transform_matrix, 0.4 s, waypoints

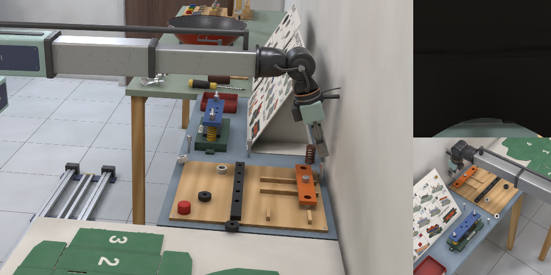R 1025 30 894, 34 0 -94, -1 -100 0, 27. Camera 813 -1337 1487, -5 92 -39, 100 7 4
matrix: 0.941 -0.012 0.338 1.025 -0.012 -1.000 -0.005 0.030 0.338 0.000 -0.941 0.894; gripper: 0.027

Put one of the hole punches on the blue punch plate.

matrix: 0.940 -0.014 0.340 1.025 -0.013 -1.000 -0.007 0.028 0.340 0.002 -0.940 0.860
